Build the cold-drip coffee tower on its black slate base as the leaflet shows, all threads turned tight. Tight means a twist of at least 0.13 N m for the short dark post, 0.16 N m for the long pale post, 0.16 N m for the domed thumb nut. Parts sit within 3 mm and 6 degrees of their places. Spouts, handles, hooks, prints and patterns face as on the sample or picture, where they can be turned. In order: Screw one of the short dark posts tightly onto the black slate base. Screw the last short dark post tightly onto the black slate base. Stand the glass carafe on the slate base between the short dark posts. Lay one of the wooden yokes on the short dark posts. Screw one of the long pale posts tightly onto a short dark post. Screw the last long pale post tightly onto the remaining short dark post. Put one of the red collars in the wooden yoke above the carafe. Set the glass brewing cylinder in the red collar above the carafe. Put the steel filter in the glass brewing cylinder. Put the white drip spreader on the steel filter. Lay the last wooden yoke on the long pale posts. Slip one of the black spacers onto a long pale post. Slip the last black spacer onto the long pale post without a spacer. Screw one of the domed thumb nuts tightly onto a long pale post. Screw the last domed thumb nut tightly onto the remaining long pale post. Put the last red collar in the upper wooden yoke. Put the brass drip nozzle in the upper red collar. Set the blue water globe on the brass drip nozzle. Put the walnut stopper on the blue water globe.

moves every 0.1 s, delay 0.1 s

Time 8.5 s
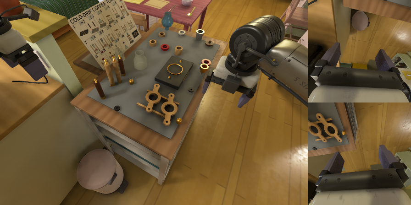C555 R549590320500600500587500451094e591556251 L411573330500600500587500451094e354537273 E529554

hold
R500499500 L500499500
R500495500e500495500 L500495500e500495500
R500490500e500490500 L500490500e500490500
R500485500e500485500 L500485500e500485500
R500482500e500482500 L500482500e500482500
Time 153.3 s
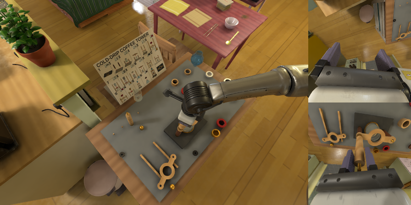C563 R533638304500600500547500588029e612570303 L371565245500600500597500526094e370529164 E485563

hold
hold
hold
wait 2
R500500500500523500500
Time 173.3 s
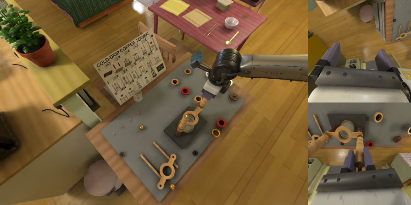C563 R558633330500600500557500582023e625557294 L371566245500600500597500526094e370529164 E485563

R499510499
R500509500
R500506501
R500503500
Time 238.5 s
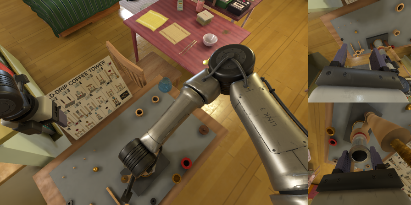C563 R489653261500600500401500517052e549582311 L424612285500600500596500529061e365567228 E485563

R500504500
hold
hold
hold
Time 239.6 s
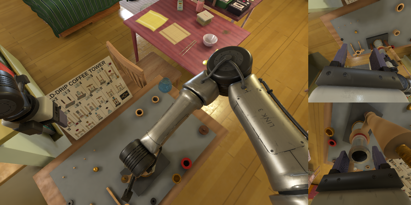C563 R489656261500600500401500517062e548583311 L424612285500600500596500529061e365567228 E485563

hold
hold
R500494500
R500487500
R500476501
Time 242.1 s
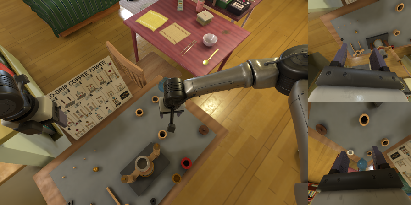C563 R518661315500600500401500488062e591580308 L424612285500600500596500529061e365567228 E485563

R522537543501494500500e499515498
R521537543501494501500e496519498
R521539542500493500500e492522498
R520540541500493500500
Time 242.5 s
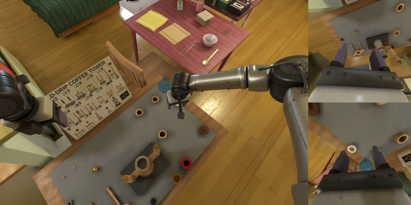C563 R528677334500600499402500479062e592588307 L424612285500600500596500529061e365567228 E485563

R517542537501495500500
R513541527501496501500
R508536517501497501500
R503527509
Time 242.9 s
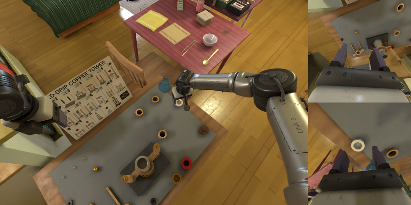C563 R536695349500600499404500470062e585600305 L424612285500600500596500529061e365567229 E485563

R499518504
R498509502
R499503500
hold
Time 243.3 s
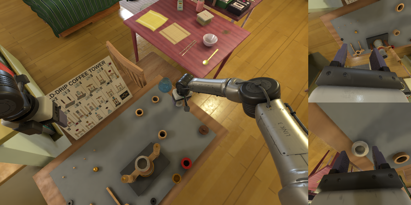C563 R537704351500600500405500469062e580607304 L424612285500600500596500529061e365567228 E485563

hold
hold
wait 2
R500506500
R500511499
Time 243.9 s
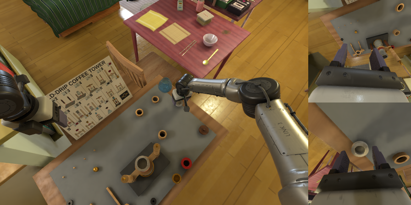C563 R537704352500600500405500469062e581607304 L424612285500600500596500529061e365567228 E485563

R499514499
R500512500
R499507500
hold
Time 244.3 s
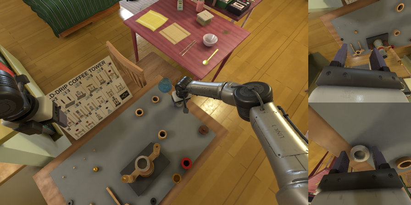C563 R537709351499600500405500469062e578610303 L424612285500600500596500529061e365567228 E485563

hold
R501500500500500499477
hold
hold
hold
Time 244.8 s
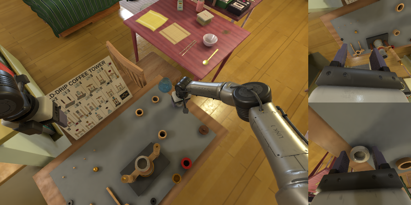C563 R537709351500600500405500469062e577611303 L424612285500600500596500529061e365567228 E485563

hold
hold
hold
hold
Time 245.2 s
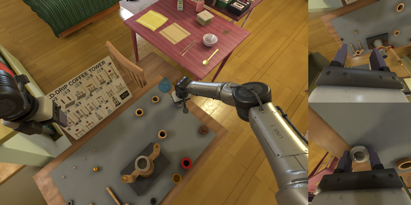C563 R537709351500600500405500469046e577611303 L424612285500600500596500529061e365567228 E485563

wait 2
R500494500
R500487500
R499477501
R495468501
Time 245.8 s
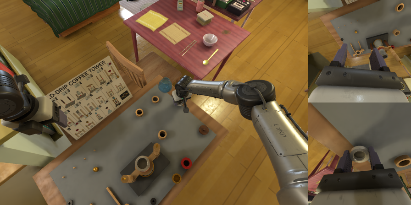C563 R537705351500600500405500469046e579609303 L424612285500600500596500529061e365567228 E485563

R489457502499502501500
R483450503499504501500
R478446505500505500500e500466510
R475446505500505500500
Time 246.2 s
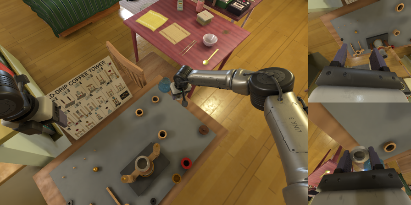C563 R532686352499600500404499473046e584598306 L424612285500600500596500529061e365567228 E485563

R475445505500505500500
R475446504499505500500
R475446505499505500500
R476448505500504500500
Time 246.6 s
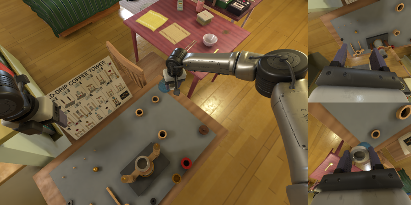C563 R521663354500600500402500480046e582585310 L424612285500600500596500529061e365567228 E485563

R480455504500504500500
R483464503500503500500
R488474502500502500500
R493484502500502500500
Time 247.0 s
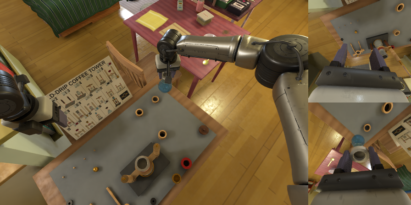C563 R512645356499600500401499485046e577575311 L424612285500600500596500529061e365567228 E485563

R496493501
R498498500
hold
hold
B500501500
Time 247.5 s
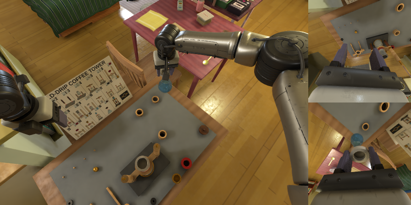C563 R511642356499600500401499487046e576573312 L424612285500600500596500529061e365567228 E485563

B497505498
B493512495
B488521491
B483529487
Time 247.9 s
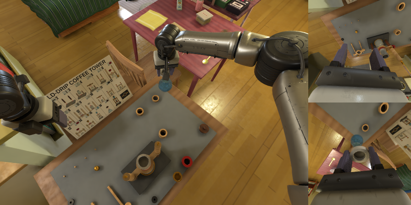C563 R509641358499600500401499486046e575572314 L422611286500600500596500529061e364565229 E485563

B478537484
B474543481
B470548479
B466552477
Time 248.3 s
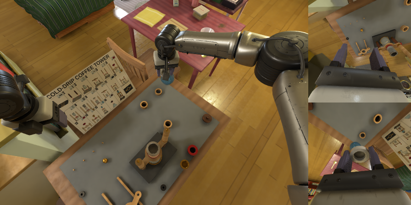C563 R511637355499600500401499487046e577568313 L424607284500600500596500528061e366562229 E485563

B463555475
B461557474
B460556474
B459555474
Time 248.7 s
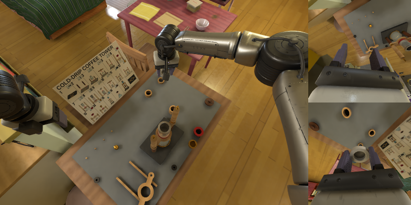C564 R511640352499600500401499488046e577571310 L423610282500600500596500527061e365564228 E485563

B459552475
B460548476
B463544478
B466539481
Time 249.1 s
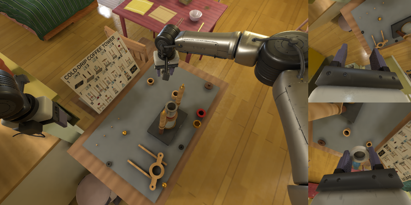C563 R511639358499600500401499487046e577570317 L424609286500600500596500529061e366563231 E485563

B470532484
B476526486
B483519490
B489512494
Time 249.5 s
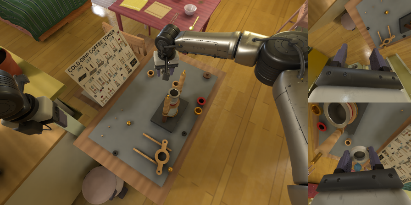C563 R510638357499600500401499487046e576569314 L423608285500600500596500529061e365562230 E485563

hold
hold
hold
hold
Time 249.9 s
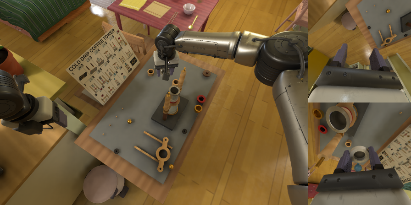C563 R509640356500600500401500485046e574572312 L423610283500600500595500530061e364565226 E485563

hold
hold
R500495500
R501489499
R503482496
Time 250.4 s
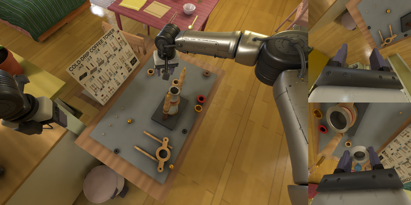C563 R509639356499600500401499485046e575571312 L423610283500600500595500530061e364565226 E485563

R507479491
R512484483
R517495476
R520508471
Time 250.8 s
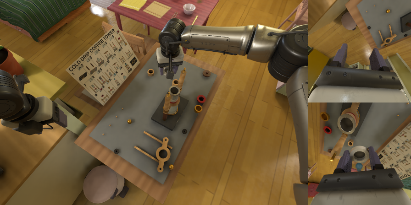C563 R513632350499600501401499485046e580567311 L423610283500600500595500530061e364565226 E485563

R520518472
R514525478
R509527487
R504522494
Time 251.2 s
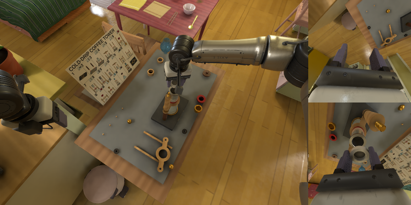C563 R520640340499600500401499485046e591569309 L423610283500600500595500530061e364565226 E485563

R502515498
R500507500
hold
hold
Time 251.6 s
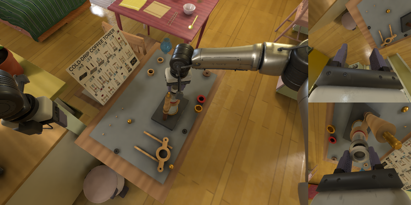C563 R521646339499600500401499485046e592572308 L423610283500600500595500530061e364565226 E485563

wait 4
R500503500
R500507500
R501510500
R501509500
R500508500
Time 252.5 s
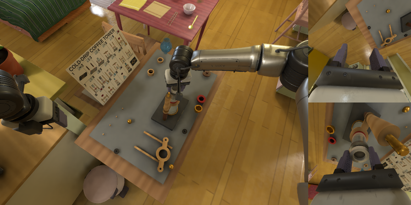C563 R521648339500600500401500485046e591573308 L423610283500600500595500530061e364565226 E485563

R500506500
hold
hold
R500501500
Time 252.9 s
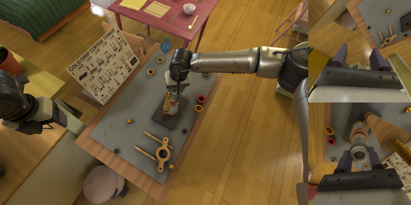C563 R521651339500600500401500485046e591575308 L423610283500600500595500530061e364565226 E485563

hold
hold
hold
R501500500500500500511
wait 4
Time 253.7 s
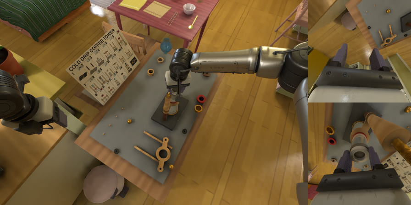C563 R521651339500600500401500485048e591575308 L423610283500600500595500530061e364565226 E485563

hold
hold
hold
R500494500500500500533e501493500
R500487500
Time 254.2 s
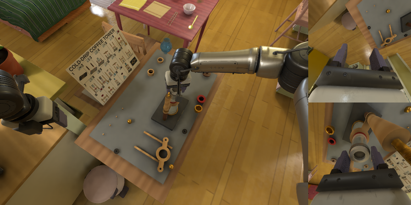C563 R521651339500600500401500485061e591575308 L423610283500600500595500530061e364565226 E485563

R500475500
R499466499500499500500
R495464498500496500500
R491469495500491500500
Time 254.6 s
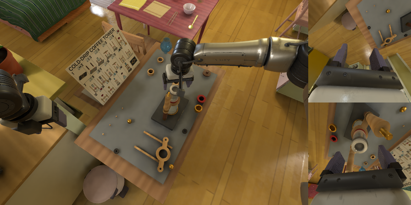C564 R523636340499600500401500486090e594566308 L424607286500600500596500528061e364562230 E485563

R483481490500484500500
R476495486500477500500
R468511481499469500500e474505508
R463522478499463500500e467510509
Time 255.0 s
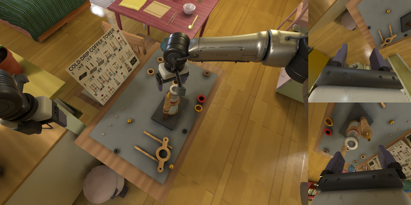C563 R513632334500600500409500458090e589565309 L423610283500600500595500530061e364565226 E485563

R461528476500460500500e465513508
R463532475500460500500
R467532474500460501500
R472532473500459501500
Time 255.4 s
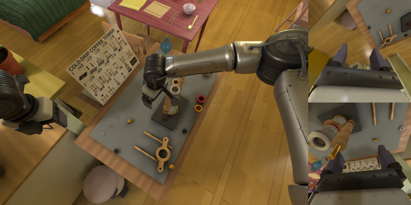C563 R497645323500600499448500415090e575571312 L423610283500600500595500530061e364565226 E485563

R481532471500459500500
R489532470500460500500
R497532469500460500500e489513499
R504532467500460500500e493511499
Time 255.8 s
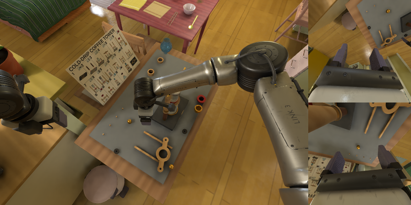C563 R490659311500600499506499400090e565579312 L423610283500600500595500530061e364565226 E485563

R511532466500459500500
R518532464500460500500
R524531463500460500500
R527532463499460500500
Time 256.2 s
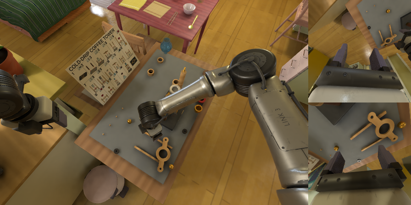C563 R495673296500600500561500421090e564584312 L423610283500600500595500530061e364565226 E485563

R528536463499461500500
R526539466500463500500e512531492
R521539473500471500500e515540488
R514537481500481500500e510535488
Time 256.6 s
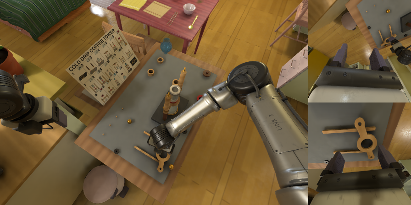C563 R507689281501600500594499466090e567594310 L423610283500600500595500530061e364565226 E485563

R507529491500490500500e503524491
R502519497e503517493
R501509500e503510496
R500503500500500500500e502504498
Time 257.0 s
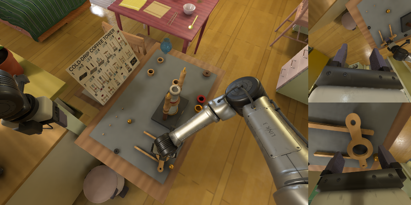C563 R510700277501600500598499479090e570606305 L423610283500600500595500530061e364565226 E485563

hold
hold
hold
R500505500
R500511500
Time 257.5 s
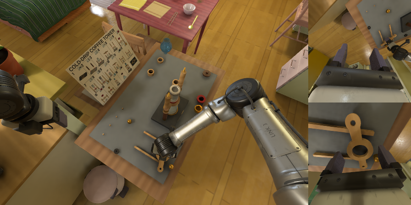C563 R510700277501600500598499479090e570607305 L423611283500600500595500530061e364565226 E485563

R500514500
R500512501
R500507500
hold
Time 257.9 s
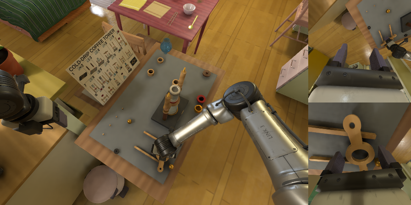C563 R510705278501600500598499479090e570610304 L423611283500600500595500530061e364565226 E485563

hold
R500500500500500500470
hold
hold
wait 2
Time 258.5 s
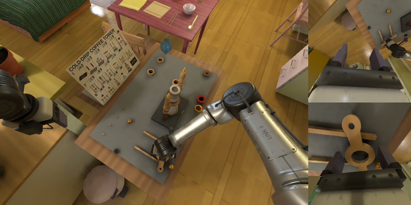C563 R510706277501600500598499479086e569610303 L423611283500600500595500530061e364565226 E485563

hold
hold
hold
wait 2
R500494501
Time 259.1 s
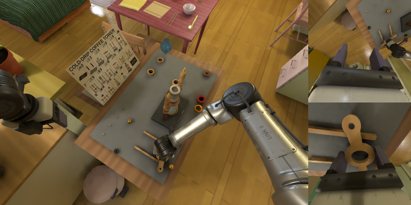C563 R510706277501600500598499479073e569610303 L423611283500600500595500530061e364565226 E485563

R500486501
R500475501
R502467501
R510457506500501500500
